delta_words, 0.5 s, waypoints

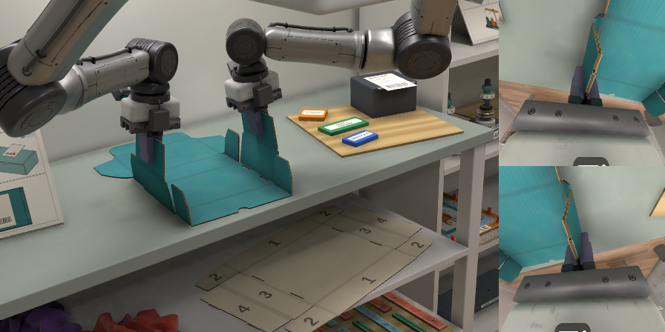R -9 503 1398, 10 99 6, 85 -11 51, 2. L -208 503 1279, -10 99 -6, 85 12 51, 2. Base. Camera 603, -2 39 92, 100 5 0

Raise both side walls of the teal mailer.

R right 32 down 22 away 19 tipnear 3 tipleft 6 open 20 L left 32 down 22 near 19 tipaway 3 tipright 6 open 20 B500500500
